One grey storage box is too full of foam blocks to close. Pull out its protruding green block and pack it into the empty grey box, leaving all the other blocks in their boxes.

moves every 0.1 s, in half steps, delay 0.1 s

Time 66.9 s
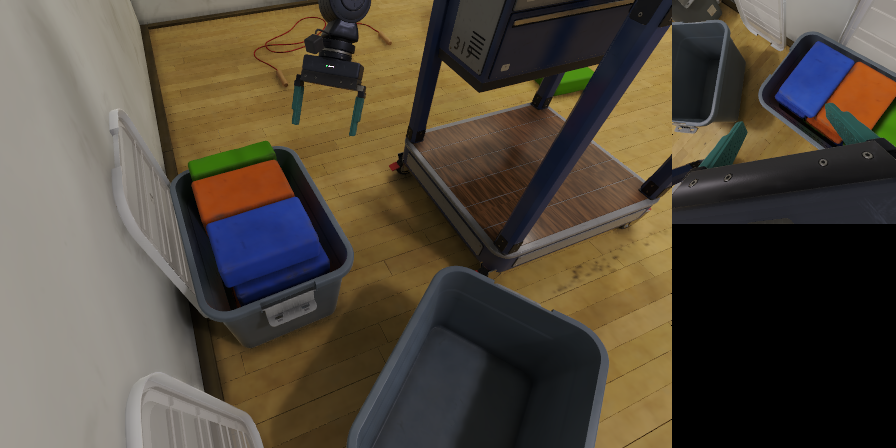C551 R493616402484582446404500528110e480456486

hold
R490506507500502500500
R475516518498508501500
R453530534496518502500
R431542550497528504471
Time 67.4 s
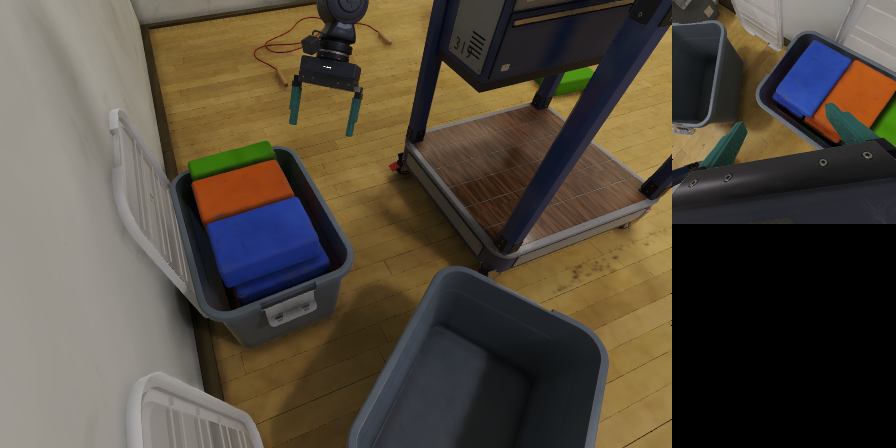C551 R489618405481582446405500532110e480459490

R421548560496536505500e498554560
R417550562496540505500e500558556
R423548559494542506500e501560554
R424546558494542506500e503558548
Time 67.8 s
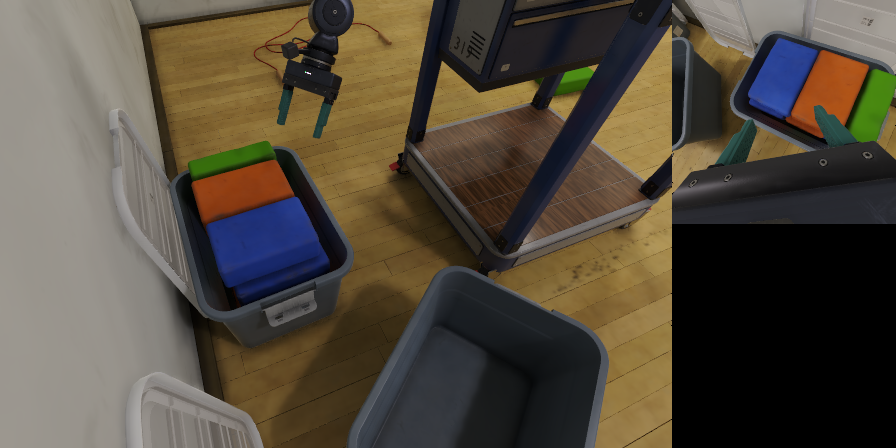C551 R475627415467580449415499553081e480469500

R428544556494542506500
R428544556494542506500
R425544555494544506500
R426546557494544506500
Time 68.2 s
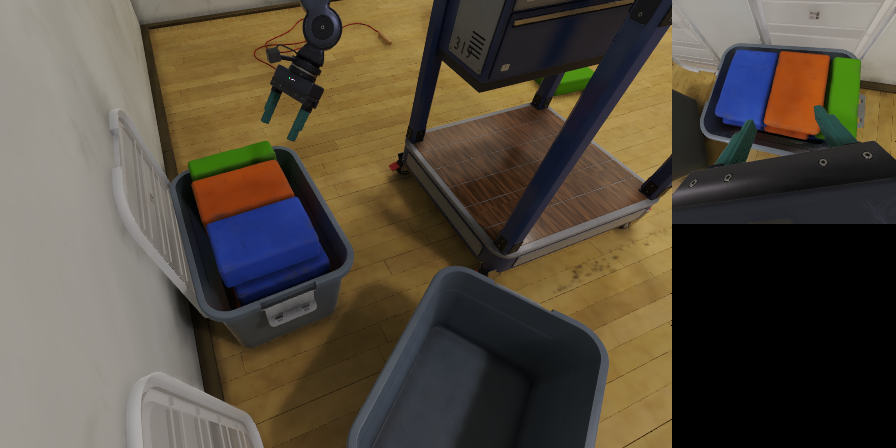C551 R462635425453577457432499573081e481479509

R421550560496542505500e508562528
R416556563497540506500e508564523
R411566559496534505500e509570518
R409572555497526504500
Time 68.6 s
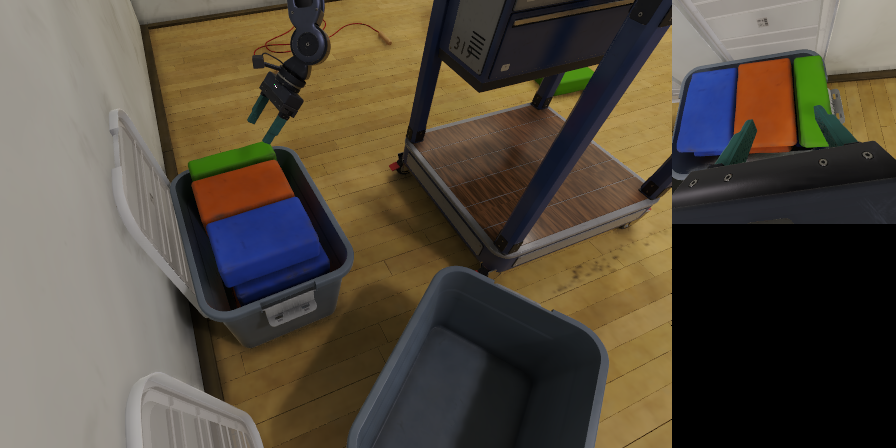C551 R448645436441574467451500587081e482491514

R418572541
R432566525
R451554510
R466540500
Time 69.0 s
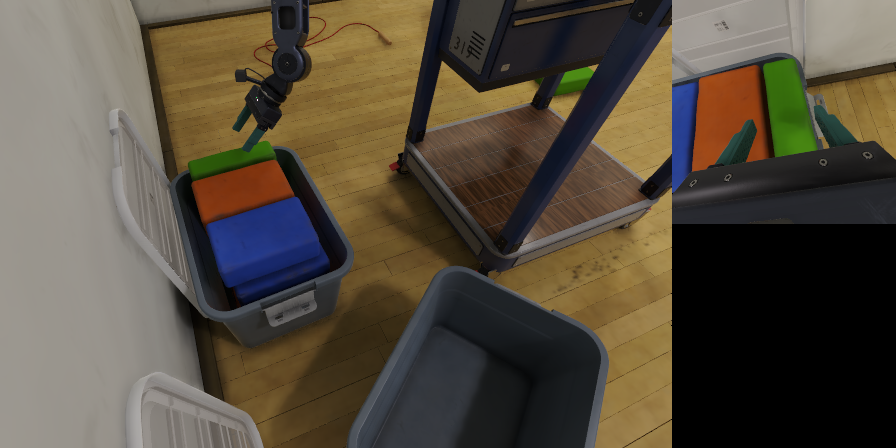C551 R435657441439573471457500590081e484502514

R480526497
hold
hold
hold
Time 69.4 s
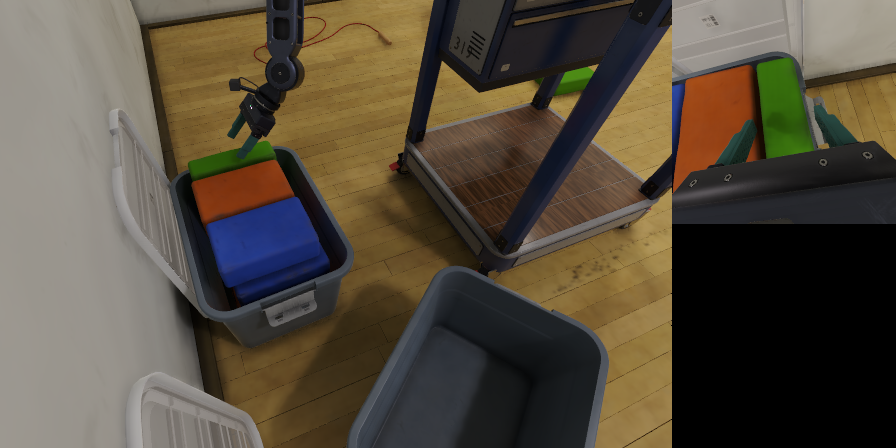C551 R432660441439573471457500590081e484506513

R499502498
R495512496
R492524493
R487536493e505534484
R487542493e506540481
